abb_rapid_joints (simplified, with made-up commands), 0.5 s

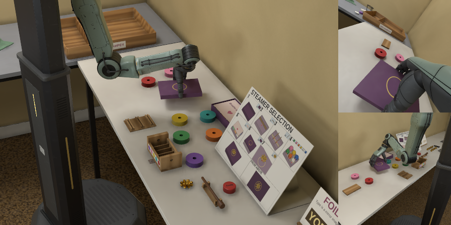R joints 37 7 97 39 -108 -85, 456 -132 73, -5 3 -100, 49 87 0, 115, tips 19 -14 146, 27 130 146, 5 130 148, -16 129 144. Torso joints 736. Base. Camera -875 -1869 1390, 49 67 -55, 80 -59 0
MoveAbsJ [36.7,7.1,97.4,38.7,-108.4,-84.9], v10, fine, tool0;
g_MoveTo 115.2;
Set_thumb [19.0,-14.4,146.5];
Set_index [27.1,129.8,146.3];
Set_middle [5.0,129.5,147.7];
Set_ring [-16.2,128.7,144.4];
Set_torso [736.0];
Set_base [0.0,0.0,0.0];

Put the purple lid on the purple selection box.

MoveAbsJ [42.7,10.7,96.0,38.4,-102.8,-73.7], v150, fine, tool0;
g_MoveTo 110.5;
Set_thumb [18.4,-4.5,149.1];
Set_index [27.0,125.6,148.1];
Set_middle [5.0,127.8,147.5];
Set_ring [-15.6,125.0,145.4];
Set_base [-0.1,0.0,0.0];
